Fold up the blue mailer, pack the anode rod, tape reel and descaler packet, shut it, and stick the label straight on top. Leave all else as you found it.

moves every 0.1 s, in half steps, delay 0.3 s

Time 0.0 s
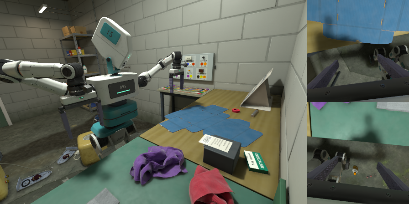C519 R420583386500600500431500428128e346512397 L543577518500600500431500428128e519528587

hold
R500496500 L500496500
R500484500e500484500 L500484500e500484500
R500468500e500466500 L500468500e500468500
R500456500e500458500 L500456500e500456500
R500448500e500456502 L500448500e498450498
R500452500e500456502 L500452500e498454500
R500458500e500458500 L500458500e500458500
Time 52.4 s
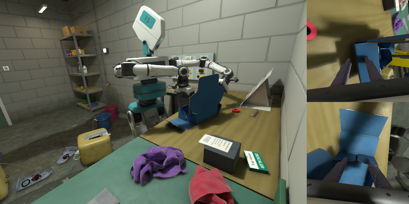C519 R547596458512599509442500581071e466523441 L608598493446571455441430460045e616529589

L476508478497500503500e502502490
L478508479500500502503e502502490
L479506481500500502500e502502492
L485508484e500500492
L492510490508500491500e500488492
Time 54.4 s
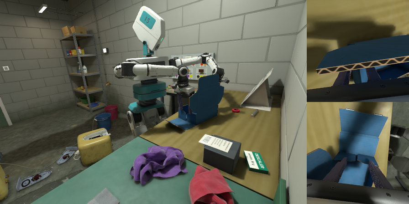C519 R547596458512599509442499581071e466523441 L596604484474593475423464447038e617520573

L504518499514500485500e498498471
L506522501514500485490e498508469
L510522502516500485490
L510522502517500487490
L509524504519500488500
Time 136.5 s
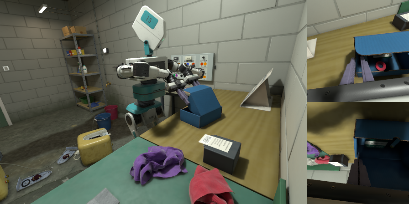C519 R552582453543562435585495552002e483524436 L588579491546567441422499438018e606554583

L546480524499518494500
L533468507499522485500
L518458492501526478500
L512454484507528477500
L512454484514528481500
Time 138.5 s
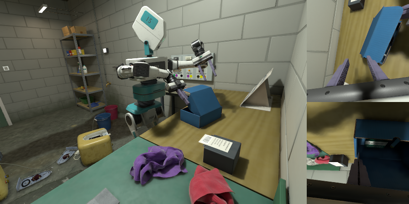C519 R552582453543562435585495552002e483524436 L595549485525583450417544533058e610529574

L464506470519528486500e481456453
L467508472517524489500e481472455
L472514478514520491500e483476466
L482522490508514493500e492478490
L490528500502506498500
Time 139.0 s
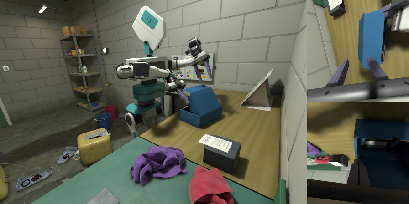C519 R552582453543562435585495552002e483524436 L583550475524589462438545565060e606521558

L495532505500502500500
L495532505
L495520503
hold
L500502500
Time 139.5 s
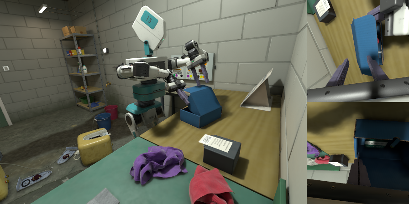C519 R552582453543562435585495552002e483524436 L579557473525591465448542574060e604518554

hold
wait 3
L502502498
hold
hold
R500502498502500500516
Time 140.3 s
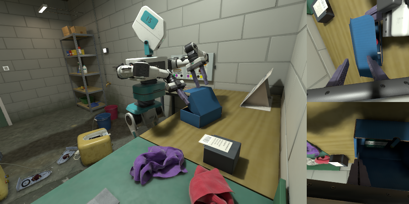C519 R552582453543562435585495552002e483524436 L578559473524590465448543574059e604520554

hold
hold
hold
hold
R500500500
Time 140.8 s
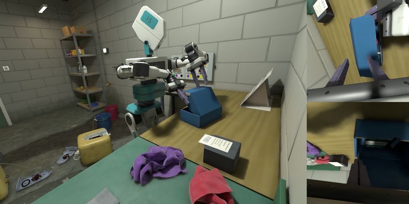C519 R552582453544562435585495552002e482524436 L578559473524591465448542574060e604520554

R497498505e505490505
R477488530498498502500e517460516
R460478553496494501500e525432528
R464478543495494503500e519442525
R475484519497496503500e505458515
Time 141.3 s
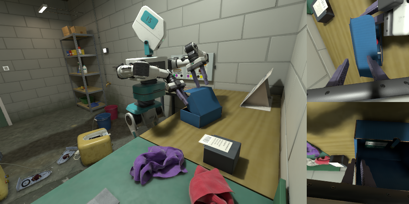C519 R551582454543563435585495552018e483523436 L578559473524591465448542574060e604520554

R470490496500496502500e482450506
R454494478500498502540e460444494
R444498457503500503540e430462475
R445504443507500506540e403484457
R475510435516498510540e389498456
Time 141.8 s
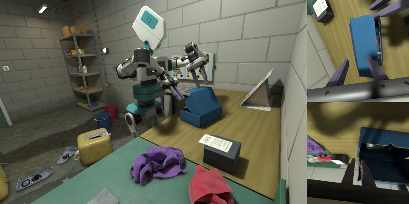C519 R541577461546561435582498557018e484508441 L578559473524591465448542574059e604520554

R510514435526498514540
R531516433531498517540
R539516435533498517523
R541516435533496517500
R541518435533496517500
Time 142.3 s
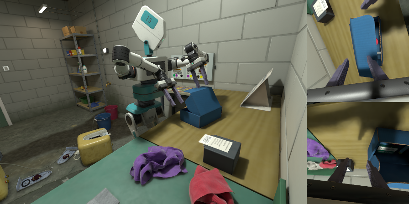C519 R534579444540574446582497557058e459503431 L578559473525590465448543574059e604520554

R541518433533496517500
R541518435531496517500
R542518439529496517500
R544520448530498515500
R552524478527498510500
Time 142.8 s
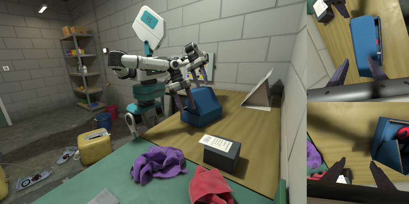C519 R545584428528592472581493558080e454509428 L578559473524591465448543574059e604520554

R561530509522496505500
R572534536516498499500
R577536553513500497500
R579538560511498494500
R579538562513498495500
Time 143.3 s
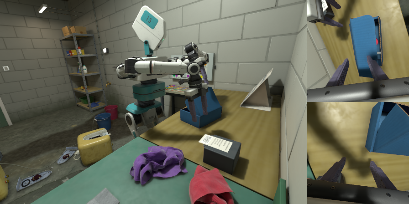C519 R561591420517598501581485557080e473519432 L578559473524591465448542574059e604520554

R573534559511498496500
R567530557509500496500
R553522550505500497500
R540514543
R534510540
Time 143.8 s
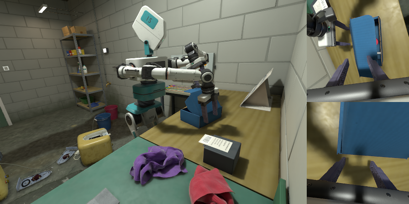C519 R582601437520597513579476556080e493529443 L578559473524591465448542574059e604520554

R531510537
R518506522500500500500
hold
R500500500
hold
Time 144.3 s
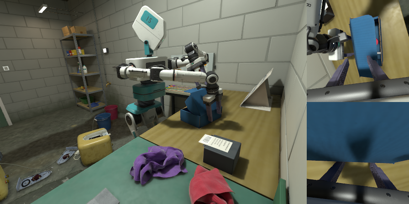C519 R592605449521597515579474556080e504533454 L578559473524591465448542574059e604520554

L500506502
L496526507
L492548510
L494550511
L494544507
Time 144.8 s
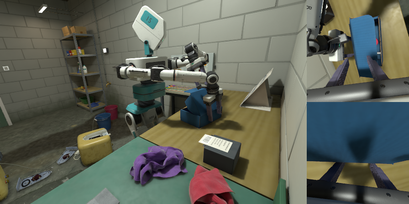C519 R592605449521597515579474556080e505533455 L578560473525590465448543574059e604520555

L497538505
L500536502
L500534498
L503532497
L503526497
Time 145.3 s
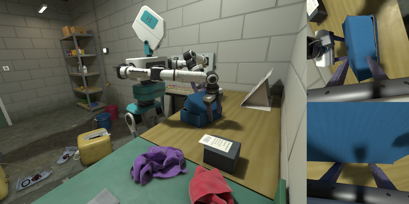C519 R592605449521597515579474556080e505533455 L576571476524591465448542574060e606526556

L503524495
L503524495
L503522497
L502518498
L500518500
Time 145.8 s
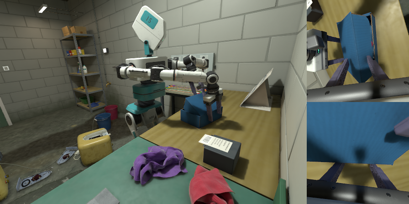C519 R592605449521597515579474556080e505533455 L576579476524591466448542574060e606530557

L500520500
L500520502
L497522505
L494522507
L497514503e500502502
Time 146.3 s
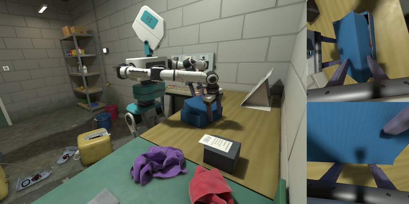C519 R592605449521597515579474556080e505533455 L576585476524591466448542574060e606533557

Le500492500
hold
hold
L500506502509500506505
L499512504516500512500
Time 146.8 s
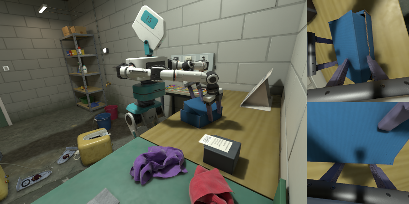C519 R592605449521597515579474556080e505533455 L575588478525590465448543574060e606534558

L497518503519500514500
L498518502519500514500
L497518503520500512500
L497518503520500512500
L497518503519500514500
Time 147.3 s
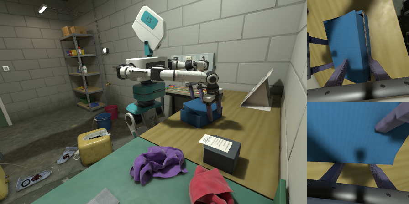C519 R592605449521597515579474556080e505533455 L574590478517595476445530578065e606534557

L497518503519500514500
L497518503519500514500
L497516503518500512500
L497510503511500506500
hold
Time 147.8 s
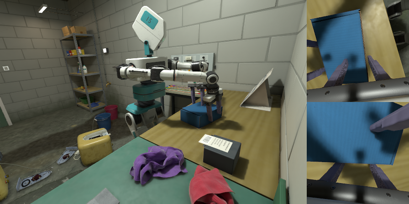C519 R592605449521597515579474556080e505533455 L574594479505600493443508581065e604535551

hold
R501484484
R499466467
R482446459
R465434456498496500500
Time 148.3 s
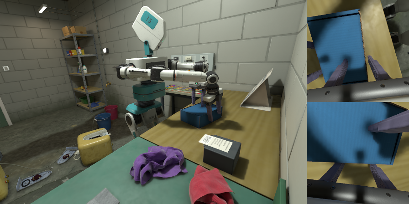C519 R592604449521597515579474556080e505533455 L574595479501600499442502582065e602536549

R452442457492490500500
R448460464485482501500e445454449
R446474468479476502500e445460453 L498506502503500503500
R446480468477474501500e443466459
R445482470477474501500e444472464
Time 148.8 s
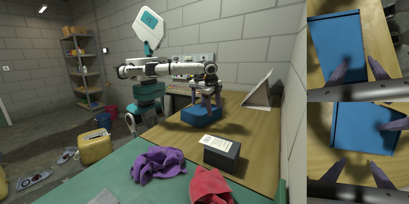C519 R584590437521597511576477561080e498525448 L574595479501600499442502582065e602536549

R445482470477474503500e447474470
R444480474477472503500e446472474
R443482478477472501460e444472476
R444486484477474501460e441472479
R444488492477474503460
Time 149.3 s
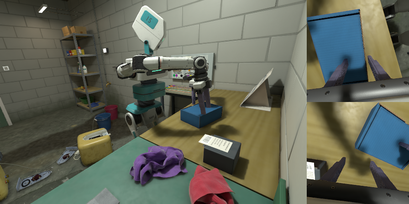C519 R568584429519598494558494582080e482516437 L574595479501600499442501581065e602536549

R442488502477472503500
R443490510479472504466
R441494518479474504500
R444494523477474501500
R449496518477474501500
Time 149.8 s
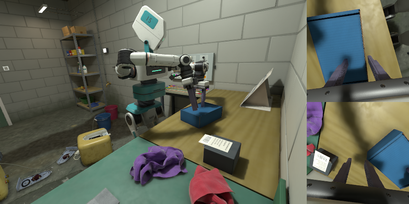C519 R552580426522595477534515593032e466508431 L574595479501600499442501581065e602536549

R455498509477474503500
R466500497477472503500
R475502484477472503500 L497504503
R484504472477474503500 L499486504
R490504459477474501500 L502464500502500502464
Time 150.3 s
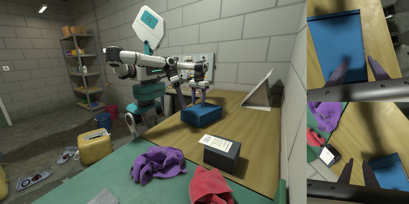C519 R538578430529588462509537593030e451504430 L574595479501600499442501581065e602536549

R499506449477474501500e468508497 L522450491497500505500
R505508440477474501500e472510498 L545452483491500512500
R510506435477472501500e472512498 L566454477488500518500
R510508437477472501500e470520496 L579454474486500519500
R508508434475474501500e472522496 L582456473486500519500
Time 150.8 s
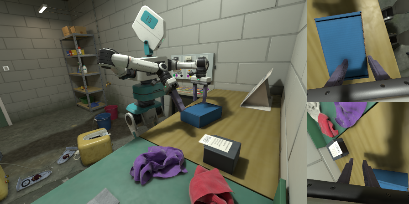C519 R535580421537580453488555583030e442506429 L575589479499600499442500582065e603533549

R508510434475474501500e476522497 L575460473486500517500
R510508435477472501500e474520498 L547476483492500510500
R510506437477472501500e470526498
R508508436477474501500e472536496
R507508440478476499500e476536497
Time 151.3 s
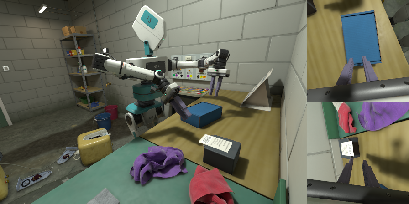C519 R538582401551568447466572560030e434511428 L597576472479597486442500582029e605530553

R506504462486484499500e484524499
L500500500
hold
hold
hold
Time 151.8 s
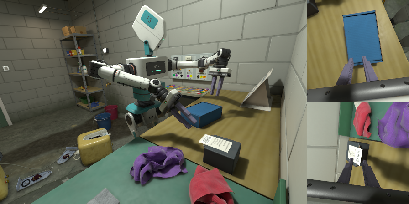C519 R540584388561559447455581538030e428519427 L598575471479597485442500582029e604530553

hold
R510522494495500495500
R517542487490500490500
R517544485492502490500
R520532492494500490500e507554495
R518526492493500492500e496580501 Le502502500
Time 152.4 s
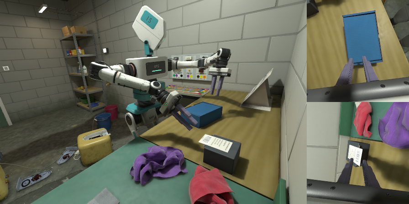C519 R542587387563556446457583536030e429521427 L598575471479597485442500582029e604530553

R516518481e500560502
R518508473498500498500
R527500477
R527500479
R515500487
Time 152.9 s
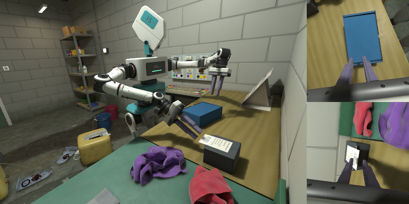C519 R547594382566549443463587532030e431537426 L598575471479597485442500582029e604530553

R505500497
hold
R500500500500500500470
hold
hold
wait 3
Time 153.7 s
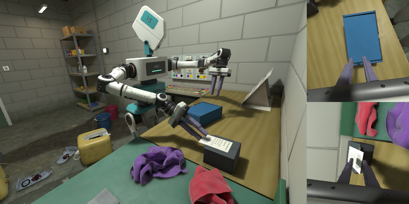C519 R551594379566549443463587532030e436538425 L598575471479597485442500582029e604530553

hold
hold
R487498512
R480480518
R477456520505500505500
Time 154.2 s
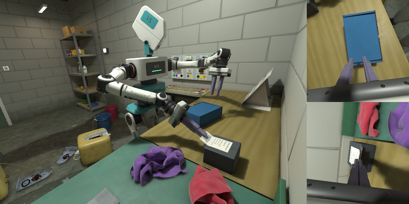C519 R552593379567547443464588531000e435538425 L598575471479597485442500582029e604530553

R485442513508500510500
R493428505513502517500
R499414504516502520500e518420502
R501420523515500517500e518434504
R499442545512502513500e511456504
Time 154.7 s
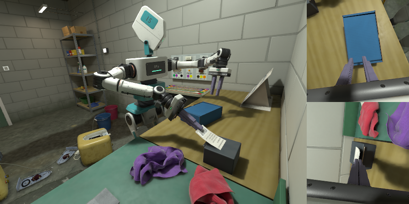C519 R547585382565552444461585534000e431531426 L597575471479597485442500582029e604530553

R499470569503506503500e505476503
R499490590497508497500e506490501
R499500600495508495500e513498499
R501498600493508492500e525498497
R500500602493506494500e539496498
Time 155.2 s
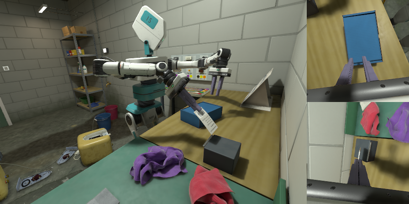C519 R547567391556565449452576543000e434516426 L598575471479597485442500582029e604530553

R500502602493506494500e551496499
R505502599493508494500e571494501
R512504597495508495500e591494507
R523506593495508495500e609498517
R532510589493508494500e623506528
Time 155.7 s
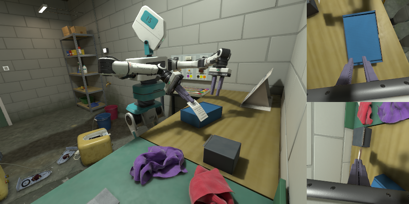C519 R547567417556559442458581541000e443516426 L598575471479597485442500582029e604530553

R543514587493508494500e627506539
R551516585495508495500e630486563
R558518584493508494500e626462582
R560516582493506492500e615458601
R558516582493506494500e601466610
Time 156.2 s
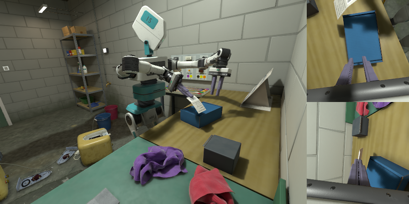C519 R554569445555551433467586539000e474516432 L598575471479597485442500582029e604530553

R553516577495506495500e583494600
R532510550
R509504516500500500500
R500500500
hold
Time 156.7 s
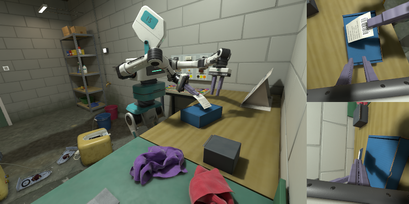C519 R570573468552543426475590535000e504509459 L598575471479597485442500582029e604530553

R500502500
R500512498
R500524498
R500528500
R498530500500498500500 L495504497
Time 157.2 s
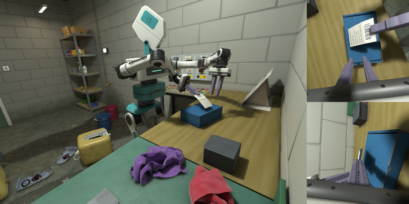C519 R571574470552543426475590535000e506509461 L598575471479597485442500582029e604530553

R495528503 L469518481503500495500
R494526509 L440534465509500488500
R492526510 L427542458512500484500
R492524510 L429542458510500484500
R494524509 L448538468507500487500
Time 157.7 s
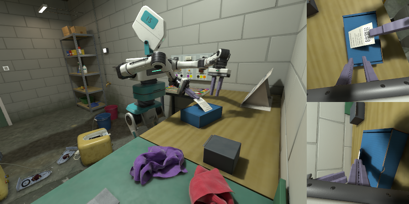C519 R571580470552542426475591534000e507514462 L597576471480597486442500581029e604531551

R494528507 L465536480506500493500
R496528507 L484536490e490508488
R497526505 L495534497
R500516502 L500532500
R500506502 L500530500
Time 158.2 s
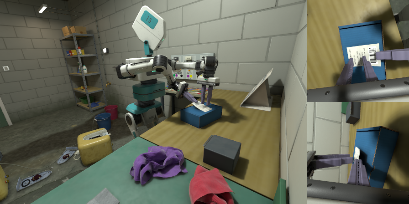C519 R569588472552542426475591534000e510519464 L579588460493600495442500582029e595533537

L500518500
hold
hold
R500498500500500500510
R500496500500500500512
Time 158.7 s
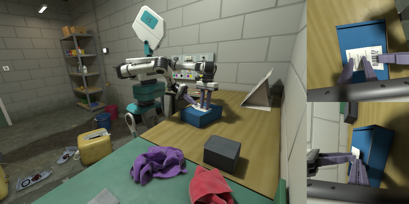C519 R568592473552542426476591534000e511521465 L578594460493600494442501582029e595535537

hold
R500496500
hold
hold
hold
